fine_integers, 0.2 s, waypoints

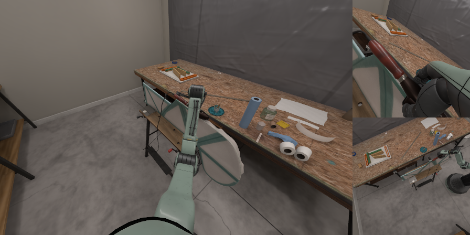R 620 -482 1056, 16 5 -99, 53 -85 5, 41, tips 20 36 148, 27 90 149, 6 102 149, -16 97 145. Base. Head -31 40. Camera 102 -43 1558, 65 -39 -65, -52 -86 0
62000,-48249,105559,30065,8686,2655,4086,1986,3593,14781,2659,9009,14948,596,10169,14863,-1618,9682,14492,0,0,0,-5418,7035

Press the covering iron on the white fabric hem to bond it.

60966,-48432,105138,30125,8908,2281,2636,2080,6473,13693,2566,7998,14736,657,9077,14747,-1549,9040,14430,2,0,-2,-5572,7117
